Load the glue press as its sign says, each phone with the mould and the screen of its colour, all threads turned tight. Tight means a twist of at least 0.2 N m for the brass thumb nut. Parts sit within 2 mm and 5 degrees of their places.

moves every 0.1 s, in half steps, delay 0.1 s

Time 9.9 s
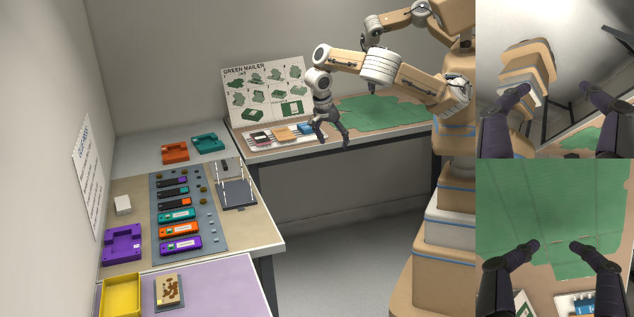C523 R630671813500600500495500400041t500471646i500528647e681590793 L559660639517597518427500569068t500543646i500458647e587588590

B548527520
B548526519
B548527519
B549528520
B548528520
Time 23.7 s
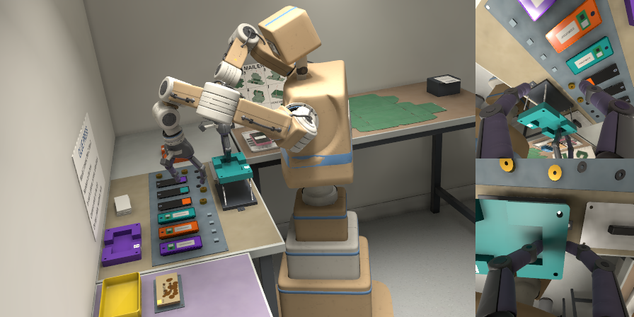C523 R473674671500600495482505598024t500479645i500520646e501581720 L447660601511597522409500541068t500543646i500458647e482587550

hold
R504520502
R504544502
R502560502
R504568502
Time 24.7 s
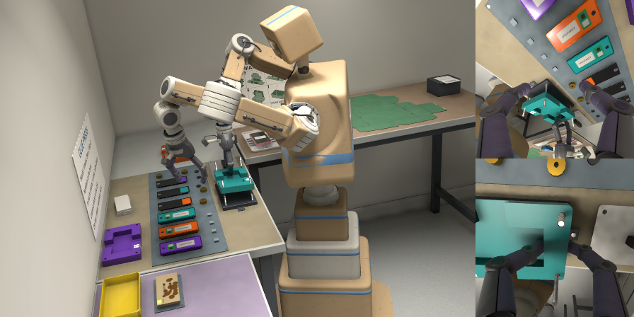C523 R473688671499600492481508598024t500479644i500520646e495589721 L447660601511597522409500541068t500543646i500458647e482588550

Rt500526490
hold
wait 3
R502498502
R502496502
hold
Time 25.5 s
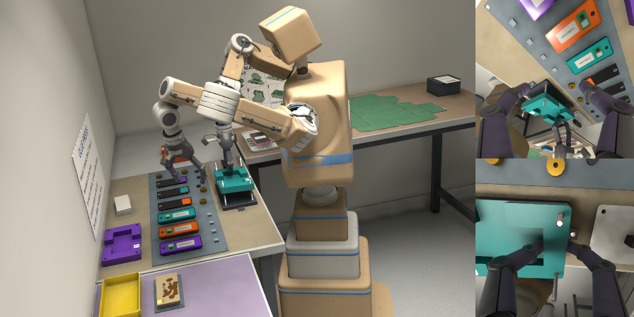C523 R473687671500600492482508598024t500479645i500521646e495589721 L447660601511597522409500541068t500543646i500458647e482588550

Re490516503
Re481532511
R502496502e479538513
R502494502502500500500i500460478e484532505
R502488502504500498500e493516488
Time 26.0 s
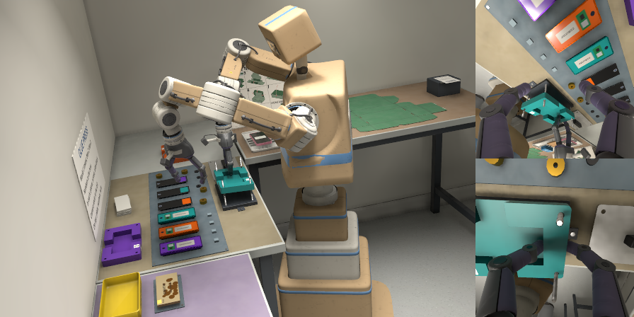C523 R473687671500600493481507598024t500479645i500521646e492595723 L447660601511597522409500541068t500543646i500458647e482587550

R502484500508500496500
R502478500508500496500
R502474500508500496500
R502472500508500498500
R504472500506500498500
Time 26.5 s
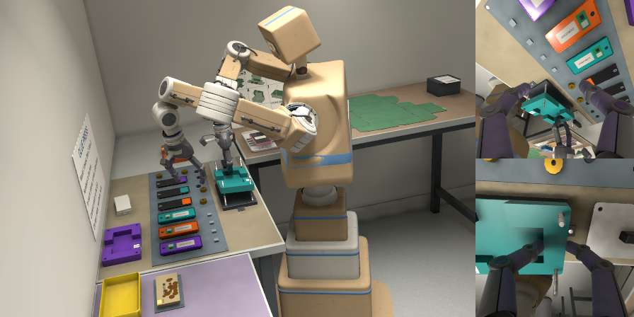C523 R473685671504600499482501598025t500479646i500521647e492594718 L447660601511597522409500541068t500543646i500458647e482587550

hold
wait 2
R504494500
hold
hold
R504496500502500500500t500518491i500466481 L519502523496494502500t500495500i500505500
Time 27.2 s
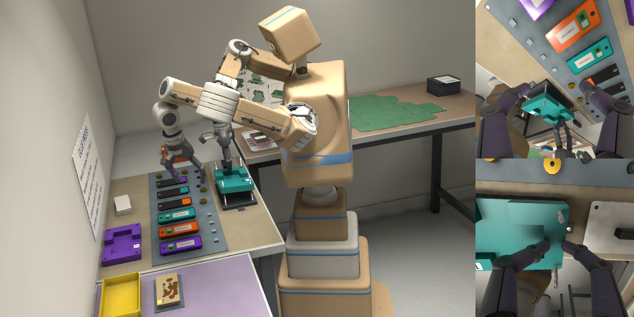C523 R473683671504600501482500598014t500485644i500517646e493593717 L447660601511597522409500541068t500543646i500458647e482587550

Rt500507497i500481491 L537510550492486502500
Rt500492502i500502499 L556516575490480505500t500495500
Rt500485502i500512500 L567520595488476505500t500495500i500505500
Rt500483502i500514500 L571526600486474505500t500495500i500505500e468482578
Rt500490501i500512501 L567530595486474503500t500494500i500505500e467482594
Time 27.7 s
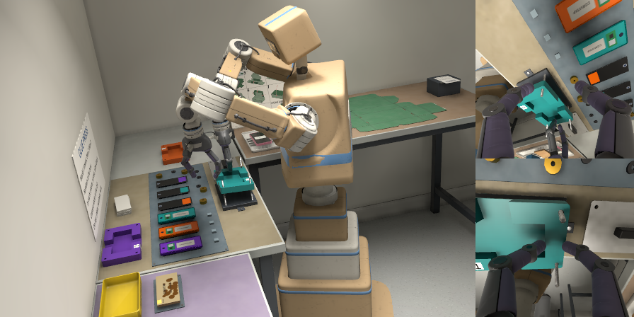C523 R473683671504600502482499598029t500476645i500521646e493593716 L459664618504599515404500526056t500536647i500463647e479586556

R502504504496500502500t500497501i500505501 L556538577490478501500t500494500i500505500e469496588
R502510504494500504500 L543544558494484500500t500494500i500506500
R502512502492500506500t500501500 L524540531498492500500t500494500i500506500
R504510502492500506500 L511530511500496500500t500494500i500506500
R504508502494500504500 L504516502t500494500i500506500
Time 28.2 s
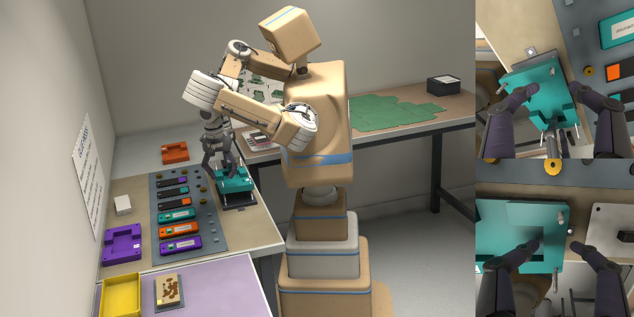C523 R473686671501600497482503598042t500470646i500530647e492594720 L469675633501600508401500512037t500526647i500472647e471586576

R504506502494500504500 Lt500494500i500506500
Lt500494500i500506500
Lt500494500i500506500
Lt500494500i500506500
L502498502t500494500i500506500
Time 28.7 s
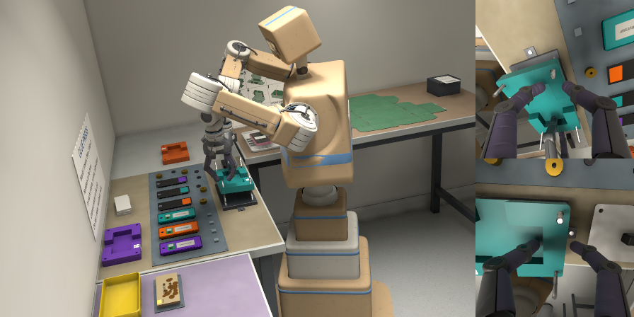C523 R473687671499600494482505598042t500471646i500529647e492595722 L469676633501600508401500512021t500518647i500480647e470587576

Lt500494500i500506500
Lt500494499i500506499
Lt500494499i500506499
Lt500494500i500506500
Li500505500
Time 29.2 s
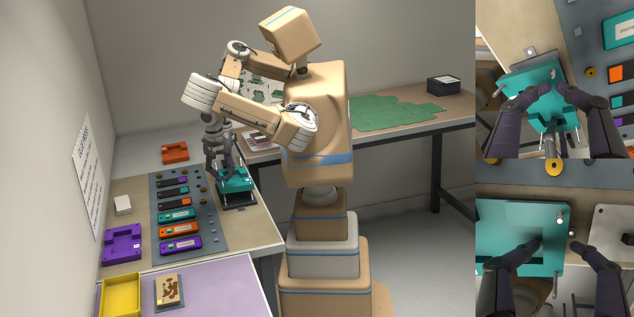C523 R473687671499600494482505598042t500471646i500529647e492595722 L469676633501600508401500512001t500507646i500489646e470587576

L502496502t500497500i500505500
Li500506500
Lt500493497i500510496
Lt500490495i500514493
Lt500496498i500505497
Rt500503500i500496500 Li500505498
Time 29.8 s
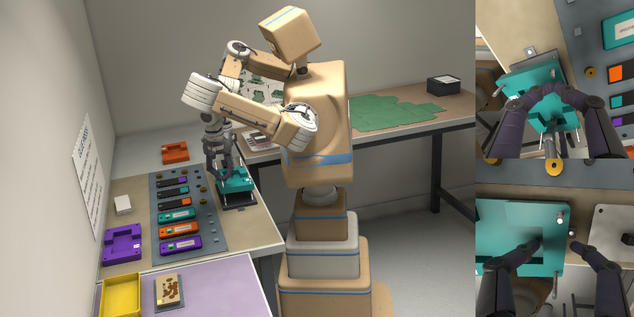C523 R473687671499600495482505598042t500471646i500529647e492595722 L469676633501600508401500512000t500505646i500493647e470587576

R502498502t500505500i500494500 L504500502i500505498
Rt500505500 L504504502i500505498
Rt500505500i500494500 L504508502
Rt500505500i500494500 L502508502
Rt500501500i500494500 L502508502t500497499
Rt500503499i500495498 L502506502i500504498
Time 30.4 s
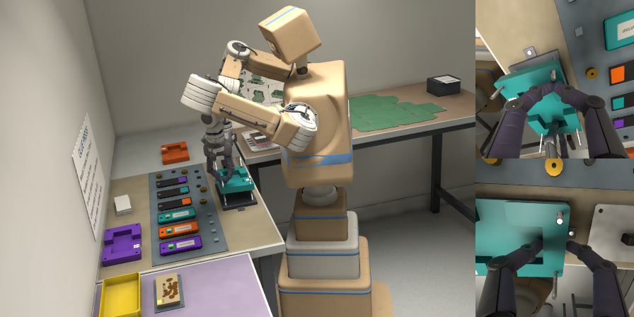C523 R473687671499600494482505598029t500477646i500522647e492595722 L469678633501600508401500512000t500505646i500492647e470588577

Rt500514495i500480492 L504504500t500498498
Rt500524490i500467484 L502502500
Rt500529487i500461479 L502502502
Rt500529486i500464480 L502502502
Rt500529486i500464481 L504502502
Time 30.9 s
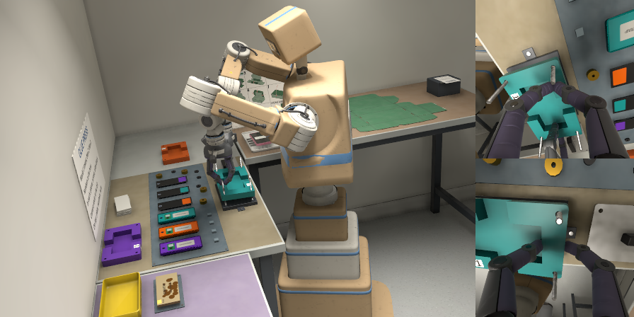C523 R473687671499600495482505598025t500477646i500519645e492595722 L469680633501600508401500512000t500506645i500492646e469589577

L504502502
L502504502
L502504500
L502504500
L502502502
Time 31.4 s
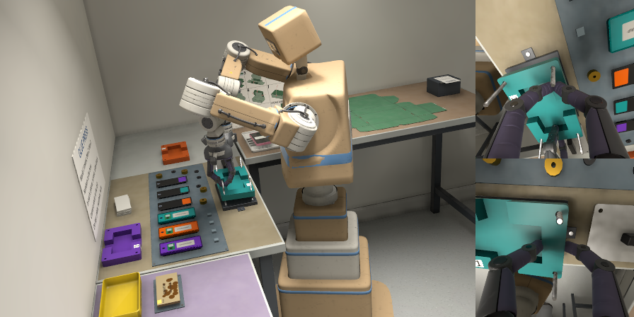C523 R473687671499600495482505598025t500478646i500519645e492595722 L469681633501600508401500512000t500506645i500492646e468590577

L502502502
L502502502
hold
L504500500
hold
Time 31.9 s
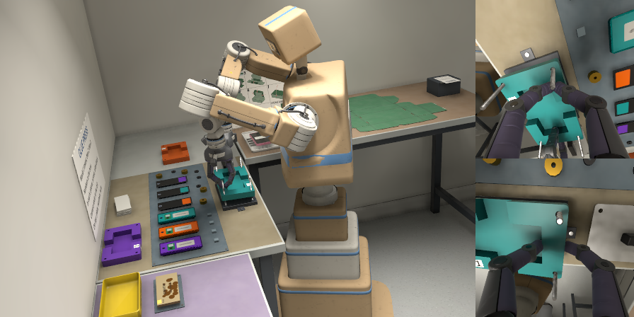C523 R473687671499600495482505598025t500478646i500519645e492595722 L469682633501600508401500512000t500506645i500492646e468591578

Li500503498
L502498502t500498499
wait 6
R502494500
hold
hold
R502500502496500498500 L502476500
R502502502494500496500 L502456500t500505501i500496501
R502504502494500494500 L502446502t500522502i500480502
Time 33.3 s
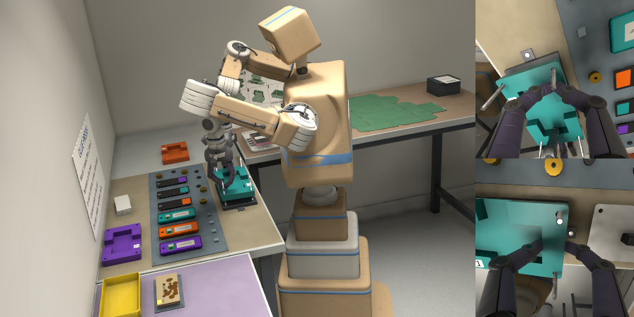C523 R473687671500600494482506598025t500478646i500519645e491596723 L469680633501600508401500512000t500506645i500492646e469589576

R502504502494500494500 L502450504t500535501i500467501
R502506502t500529485i500465482 L502458502i500469500
R502508502496500496500 L504470502t500519499e512482499
R502508502 L504482502t500507499i500491499
R502508502
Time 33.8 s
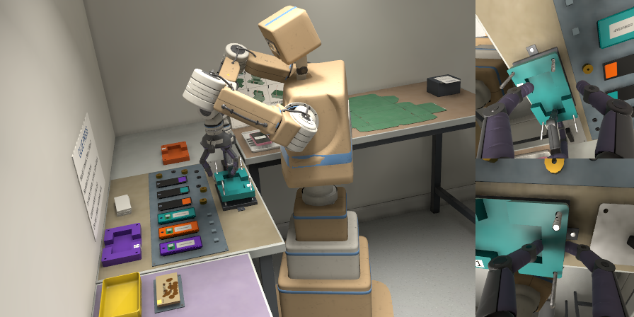C523 R473689671503600491482509598025t500478646i500519645e490598724 L469670633501600508401500512064t500541647i500460647e473584575

R502504502
Li500501500
Lt500499500
hold
hold
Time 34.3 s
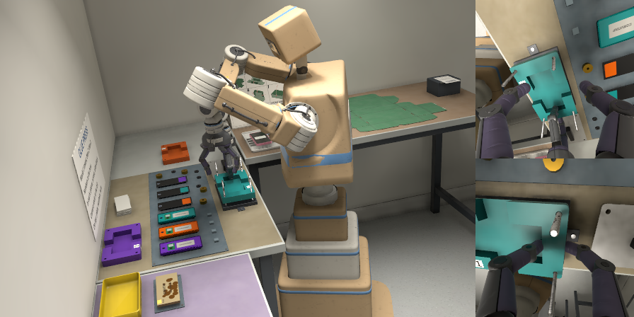C523 R473691671504600491482510598024t500478646i500519645e490599724 L469670633501600508401500512068t500543646i500458647e473583575

R502506502
R502516502498500498500
R502518502496500498500
R502512502494500498500
R502504502
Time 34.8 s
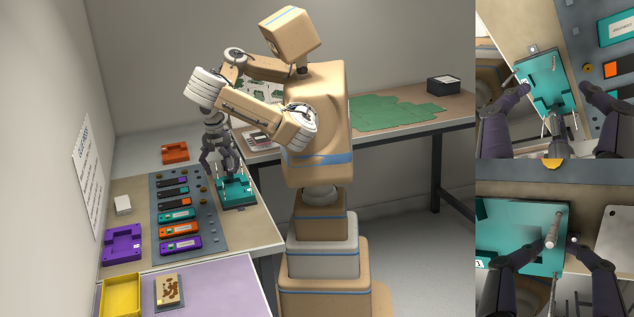C523 R473695671505599489482511598024t500478646i500519645e489602725 L469670633501600508401500512068t500543646i500458647e473583575

R502498502
hold
hold
Rt500515494i500481493 L482492495498516500500
Rt500501500i500499500 L461492488498536500500
R502494502t500498500i500502500 L435510479496558500500
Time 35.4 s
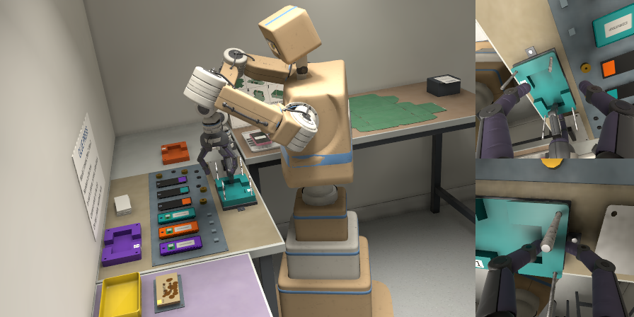C523 R473695671505599489482512598025t500477646i500519645e489602725 L466669632502600507402500520068t500543646i500458647e473583575

R502488502t500496500i500504500 L416536472496574502500
R502468502t500490499i500511500 L402552469494588504500e479524525
R502442502t500479499i500522500 L398558467496592506500e480524533
R504412504500504500500t500485500i500518501 L404554469496586508500e476532533
R505392514500510498500 L412550473498580508500e469548524
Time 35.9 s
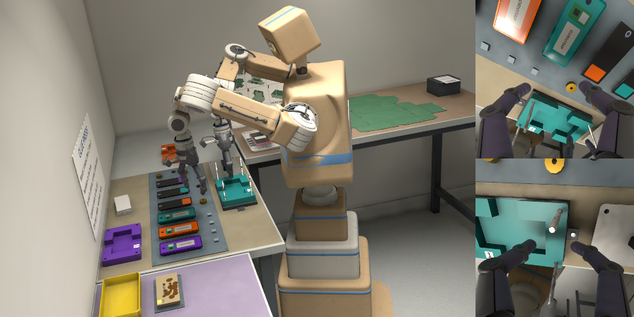C523 R473684671505599488483512598063t500458646i500538646e491595727 L440682624504600501445501583068t500543646i500458647e468590580

R504392544502528496500 L431546478498564506500e471552518
R504408576504550494500 L449540483498548506500e479546513
R506436606505570490500 L470530492498532506500e484536509
R507458624505582488500e537480594 L484522495500518504500e490528505
R505470632503586486500e545486598
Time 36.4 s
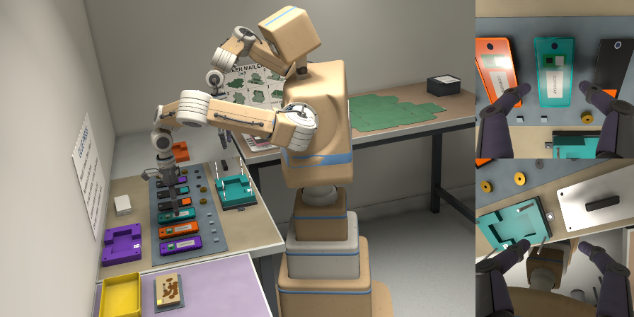C523 R474663692505599488532510594068t500457646i500542647e501584746 L428692619501600500481500598068t500543646i500458647e463600583

R505474630501586486500e553488591 L500502500
R505476632499588486500e561490587
R505476632497588486500e566492579
R505476626495584488500e564500571 L504498500
R506478616495576490500e561500555
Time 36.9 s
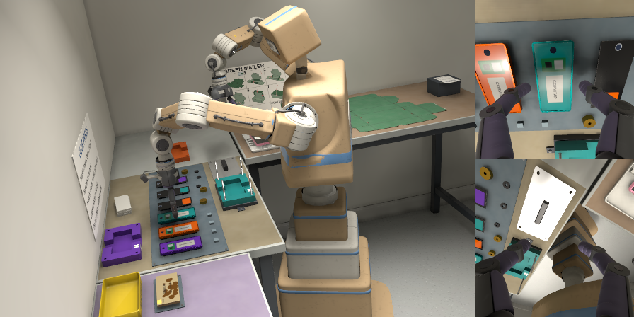C523 R474657726505598481589504545068t500457646i500542647e518582769 L427692619500600500482500598068t500543646i500458647e463601582

R505484598496564492500e548504541
R504492576496550494500e532510530
R503502548498532496500
R501508528500518498500
R503506510502508498500
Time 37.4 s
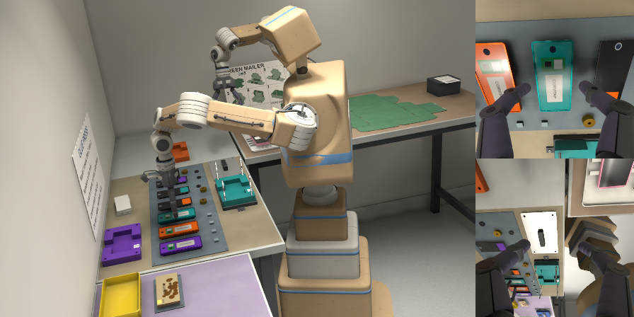C523 R475656744501597475600501506068t500457646i500542647e528585778 L427692620500600500482500598068t500543646i500458647e463601582

hold
R502498498
hold
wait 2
R502498496
L502498496
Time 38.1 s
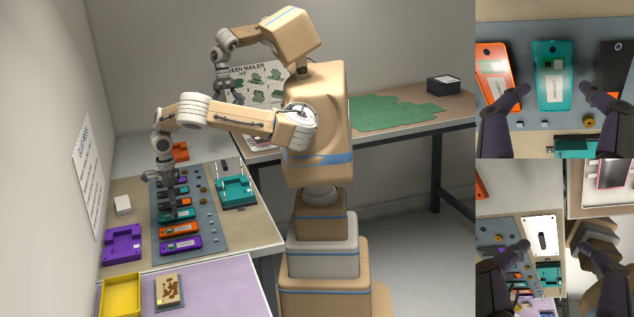C523 R475657744501597476600500505068t500457646i500542647e527585778 L427692620500600500482500598068t500543646i500458647e463601582

R502498496
hold
hold
hold
L506512500
L506526500500502500500
